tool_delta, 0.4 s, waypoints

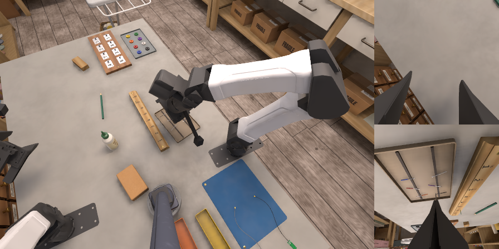R -42 561 347, -36 83 42, -74 1 -67, 0. L -489 499 235, -17 84 52, 86 38 -33, 75. Camera 628, 0 87 50, 100 0 0

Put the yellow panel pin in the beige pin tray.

R530484504510494515499 L500500500
